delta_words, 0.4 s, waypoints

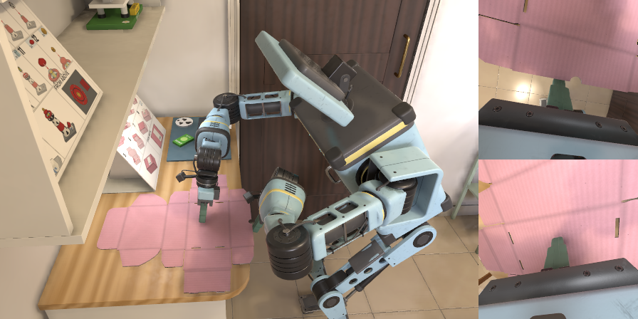R -120 899 924, -13 95 -28, -9 27 96, 0. L 54 909 891, -37 93 2, -3 -3 100, 0. Base. Camera 915, 0 58 81, 100 0 0

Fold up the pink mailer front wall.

R right 5 down 12 tipaway 1 tipright 1 open 1 L left 31 up 45 near 2 tipaway 4 cw 2 tipleft 1 open 1 B500500500
